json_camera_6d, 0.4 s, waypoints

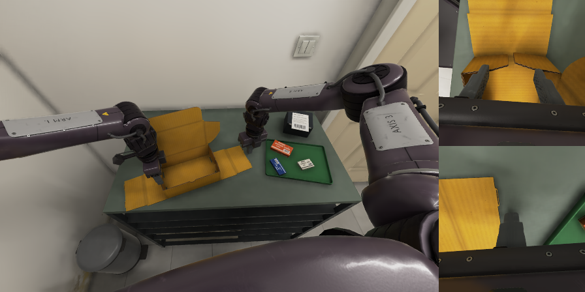R 137 21 801, 0 61 79, 93 -29 22, 0. L -228 103 666, -1 60 80, -29 -77 57, 65. Base. Head -16 52. Camera 671, 0 -61 -79
{"right": {"position": [0.137, 0.021, 0.801], "rotation": [-0.363, -0.736, 0.572, 0.932, -0.286, 0.224], "gripper": 0.000}, "left": {"position": [-0.228, 0.103, 0.666], "rotation": [-0.958, 0.222, -0.180, -0.286, -0.767, 0.575], "gripper": 0.065}, "base": [0.000, 0.000, 0.000], "head": [-0.278, 0.909]}

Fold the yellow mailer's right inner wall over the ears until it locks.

{"right": {"position": [0.135, 0.022, 0.803], "rotation": [-0.361, -0.736, 0.572, 0.932, -0.285, 0.222], "gripper": 0.000}, "left": {"position": [-0.230, 0.111, 0.676], "rotation": [-0.958, 0.225, -0.180, -0.288, -0.755, 0.589], "gripper": 0.067}, "base": [0.000, 0.000, 0.000], "head": [-0.277, 0.909]}
